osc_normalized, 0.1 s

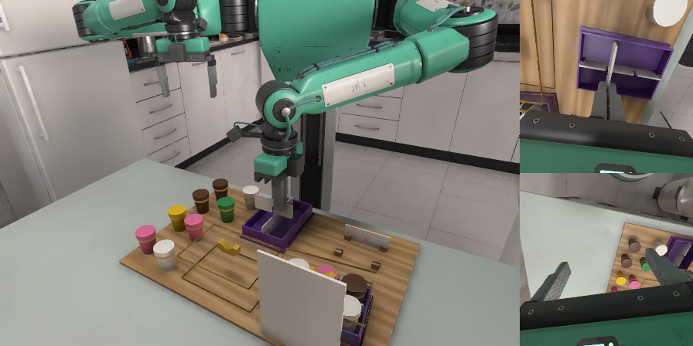R 435 -281 260, 1 0 -100, 0 100 0, 110. L 627 -36 85, 0 0 -100, -93 36 0, 1. Base. Camera 1206 45 469, -86 -18 -47, -18 98 -4

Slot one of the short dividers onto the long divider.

[0.000, 0.000, 0.000, 0.000, 0.000, 0.000, -1.00, 0.003, -0.003, -0.015, 0.000, 0.000, 0.000, 1.00, 0.000, 0.000, 0.000]
